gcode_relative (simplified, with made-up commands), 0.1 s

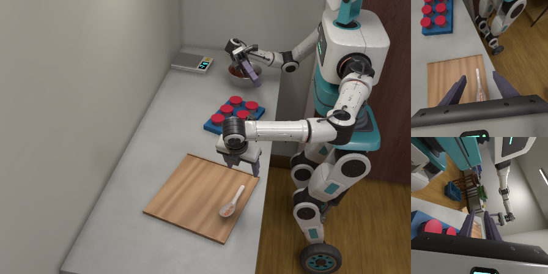R 379 8 186, -44 89 -12, 34 29 90, 27. L 408 502 150, -14 -40 -91, -94 34 0, 80. Base. Camera 422 1508 1091, 9 -77 -63, -99 -12 1

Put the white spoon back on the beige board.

T1 G91 G1 X-5.4 Y-6.5 Z3.7 A0.0 B0.0 C0.0 S44.4
